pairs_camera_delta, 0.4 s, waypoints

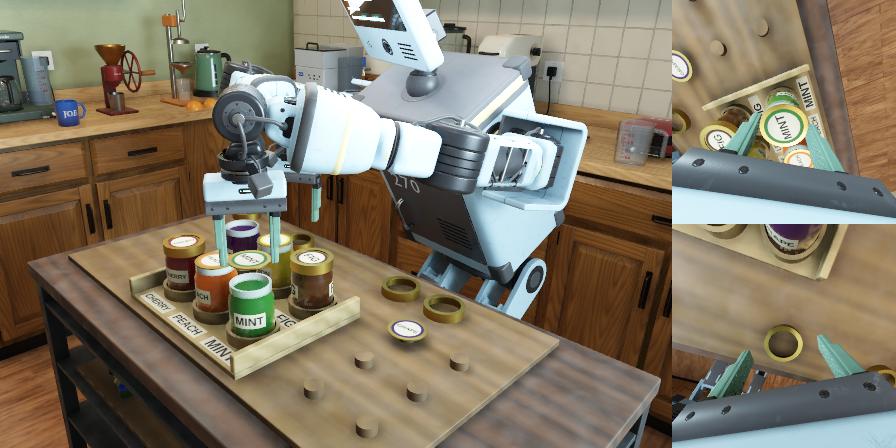R -93 -24 1203, -2 94 33, -96 -11 25, 90. L -127 45 828, 0 93 37, -99 6 -16, 63. Base. Camera 516, 1 -93 -37

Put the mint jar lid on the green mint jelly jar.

R: position x=+10 y=+24 z=+26 rotation rx=+2.4 ry=-14.4 rz=-6.3 | L: position x=+0 y=+1 z=-1 rotation rx=+0.0 ry=+0.0 rz=+0.0 grip=-8 | base forward=+0 left=+0 turn_left=+0.0
